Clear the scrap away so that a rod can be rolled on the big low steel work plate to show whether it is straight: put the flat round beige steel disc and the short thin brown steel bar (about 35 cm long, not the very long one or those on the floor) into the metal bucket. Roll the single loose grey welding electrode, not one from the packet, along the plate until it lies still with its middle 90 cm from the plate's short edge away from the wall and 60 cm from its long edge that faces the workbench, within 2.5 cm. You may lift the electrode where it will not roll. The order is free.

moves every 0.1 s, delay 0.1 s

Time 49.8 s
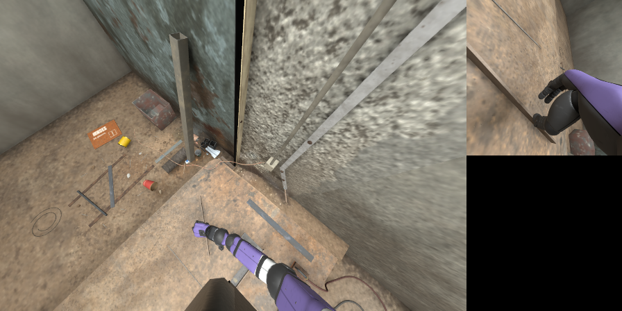C569 R457753239490591540403499477030t515525622i524570623m506570622r491532578l481532571e540645202

hold
R501500499500500499500
hold
R500500500
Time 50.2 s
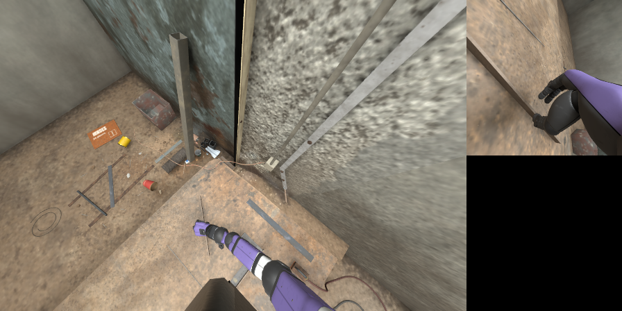C569 R457755239491591540403500477030t515525622i524570623m506570622r491532578l481532571e536645205

R500502501
R500509502
R501516502
R500519502
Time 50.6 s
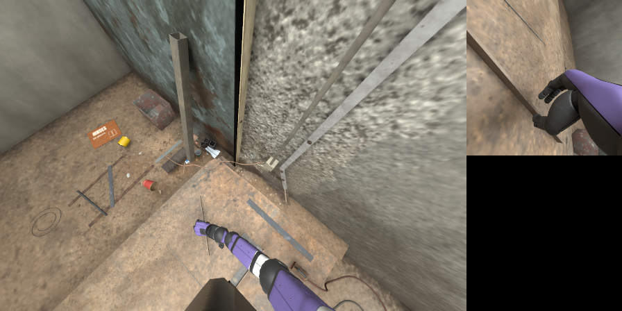C569 R457758239491591540403500477030t515525622i524570623m506570622r491532578l481532571e534645206

R500517501
R500510500
R500504500500500500500
hold
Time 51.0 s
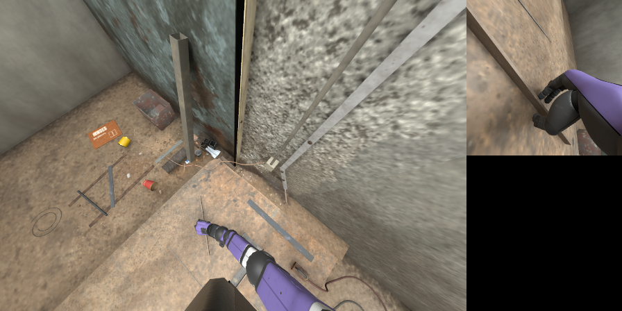C569 R457764240491591540403500477030t515525622i524570623m506570622r491532578l481532571e524644212

R501500500t500505500i500497500m500497500
Rt500506500i500496500m500496500
Ri500496500m500496500
Rt500505500i500496500m500496500
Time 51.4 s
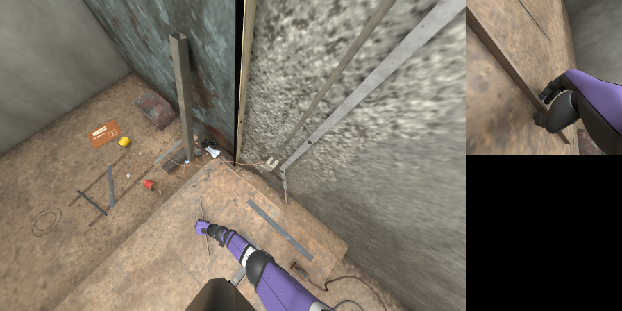C569 R457764240491591540403500477023t515529622i524567623m506567622r491532578l481532571e524643212

Rt500504500i500496500m500496500
Rt500504500i500496500m500496501
Rt500504500i500495499m500496500
Rt500504500i500495499m500495500
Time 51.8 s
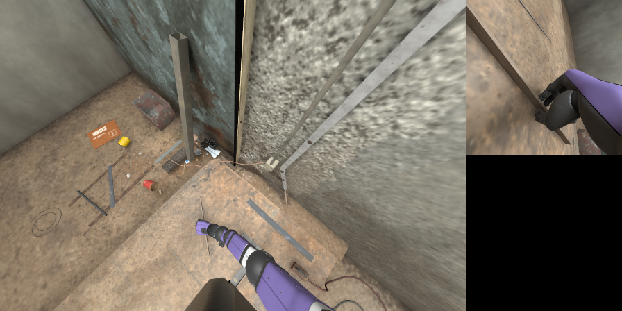C569 R457764240491591540403500477013t515534622i524562623m506562623r491532578l481532571e524643212

Rt500504500m500495500
Rt500504500i500499500m500495500
Rt500504500i500499500m500495500
Rt499500500i500497500m500499500
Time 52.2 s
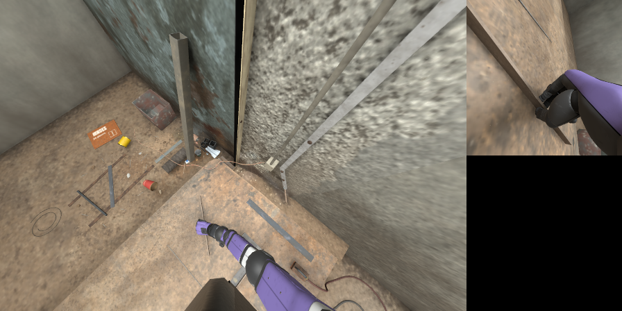C569 R457764240491591540403500477004t515538622i524558622m506557623r491532578l481532571e524643212

Ri500496499m500500499
Ri500495499
Rt501510497i499497500m499494498l501500500
Rt503524489i498492497m499487495r500499496l501500497
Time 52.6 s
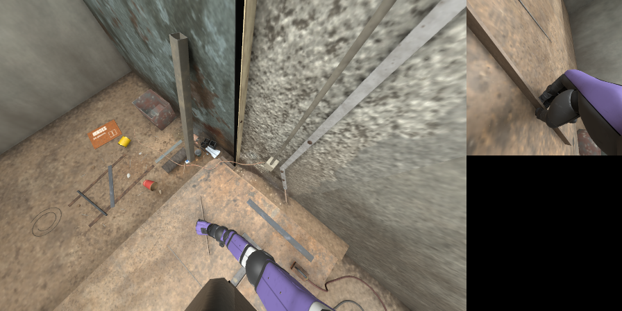C569 R457764240491591540403500477004t515537623i524556621m506557623r491532578l481532571e524643212

Rt505535480i496485494m498482491l502499496
Rt506536478i496483493m498481489r500499496
Rt506535479r500499496l502500496
Rr500499496l502500496
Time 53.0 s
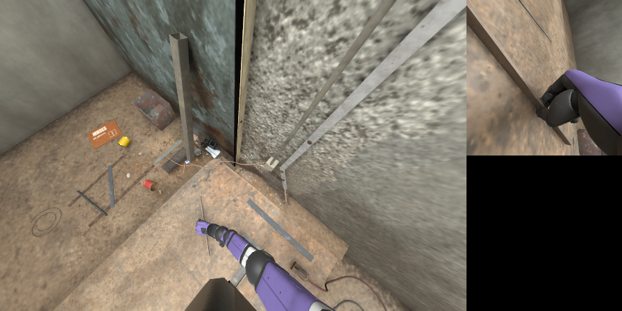C569 R457764240491591540403500477000t515540622i518555621m507555623r492530574l483531567e524643212

Rr500499496l501499496
Rt505535478r500499496l501499496
hold
R500499500r500499496l501500497
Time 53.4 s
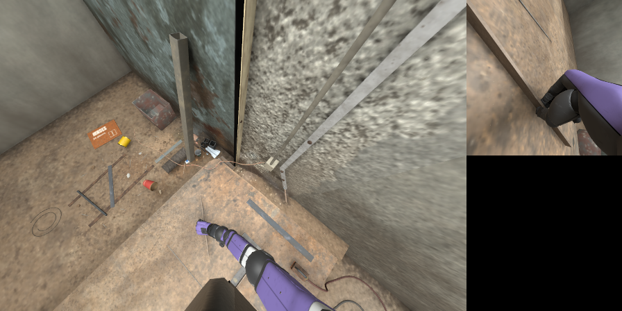C569 R457764240491591540403500477000t515540622i517555621m507554622r492529570l483530561e524643212

R501491501500501500500
R504482502500503500500i502483493r500500496l500501498
R516484507500508500500t503534479i502482493r500500496
R527491512500514501500i499482493l500501499
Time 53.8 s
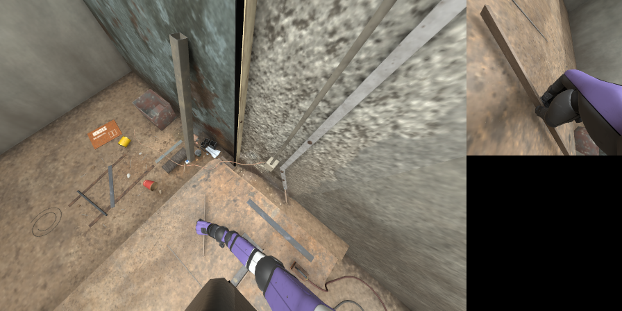C569 R459759241492591540402500481000t518540622i524556621m507553622r492529566l483530558e531645208

R532496517500518501500i495486495r500500497
R533498517501519500500t501535479i494491497
R532500517501519500500i494494498m497481489
R532500517500519500500t504536479i496491497
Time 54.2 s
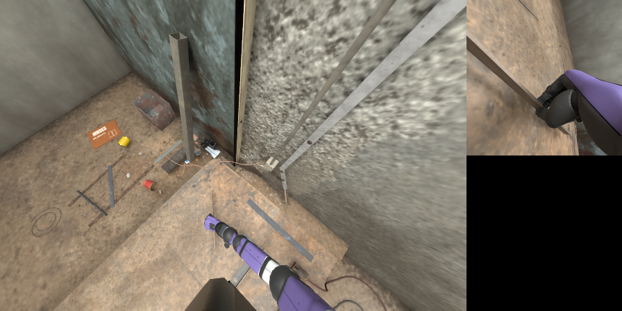C569 R473758247503591540400500507000t515539622i524553621m507555623r492529564l483531557e542645201

R533500518500519500500i497488495
R533500517501518500500i497485494
R533500517501518500500
R533500517500519499500
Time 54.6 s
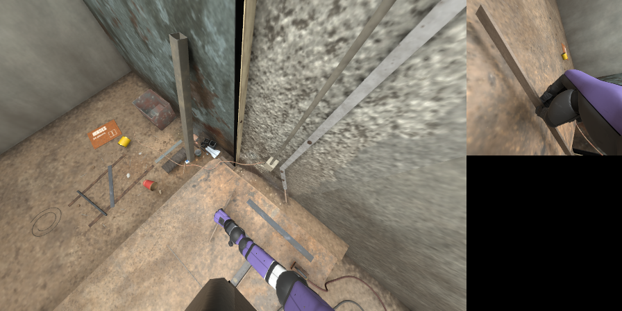C569 R488758254513591538406499534000t516540622i521556621m507554622r492529564l483531557e547645198

R533500518500519499500t502534479i499482493
R532500518500518500500
R531499517500517500500
R528499514501515500500t501534480i498484494m498483490
